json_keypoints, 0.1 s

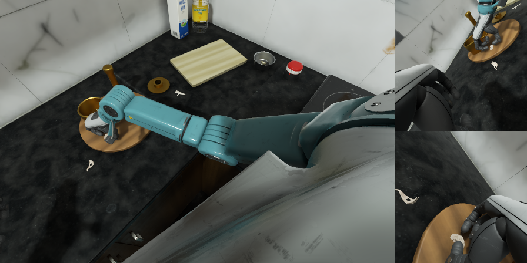R 565 0 17, 2 1 -100, 79 61 2, 9, tips 18 30 105, 18 65 106, 6 43 73. L 395 257 121, 16 -7 -98, -88 43 -18, 18, tips 17 -24 106, 17 -70 108, 6 -44 74. Base. Head -37 57. Camera 106 -42 583, 43 -32 -84, -60 -80 0
{"right": {"points": [562.2, -1.5, 137.4, 553.3, -9.4, 17.1, 576.2, 8.4, 17.7], "thumb": [17.6, 30.1, 105.2], "index": [17.9, 64.7, 106.1], "middle": [6.2, 43.3, 72.7]}, "left": {"points": [375.7, 265.8, 239.5, 378.3, 265.1, 118.1, 411.4, 248.8, 124.7], "thumb": [16.7, -24.2, 106.5], "index": [17.0, -69.6, 108.0], "middle": [6.5, -43.7, 73.8]}, "base": [0.0, 0.0, 0.000], "head": [-0.644, 1.001]}

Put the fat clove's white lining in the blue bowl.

{"right": {"points": [562.0, -1.9, 135.4, 551.4, -10.8, 15.0, 578.1, 9.9, 15.8], "thumb": [17.3, 26.5, 106.5], "index": [17.6, 67.5, 107.4], "middle": [6.2, 43.4, 74.1]}, "left": {"points": [375.7, 265.7, 239.4, 378.1, 265.1, 118.0, 411.5, 248.7, 124.6], "thumb": [16.8, -24.1, 106.5], "index": [17.0, -69.4, 107.3], "middle": [6.5, -43.7, 73.4]}, "base": [0.1, 0.0, 0.000]}
